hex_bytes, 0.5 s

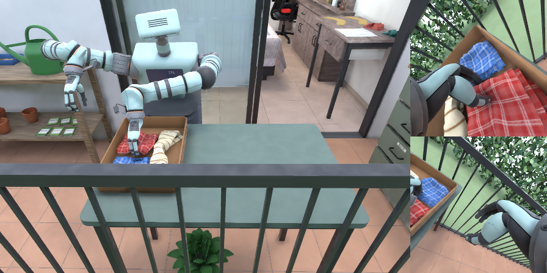R -479 477 857, 15 98 -11, -20 -8 -98, 40, tips 13 13 104, 18 66 105, 3 66 105. L -278 623 775, -1 100 4, -10 -4 99, 33, tips 13 -17 105, 18 -62 105, 3 -62 105. Base. Camera 1468, -1 59 81, 100 2 0

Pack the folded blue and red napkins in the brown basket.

8008008008008008008158008008008008008008008008007E37F168980282183A8B9800800800800800800800800800800800800
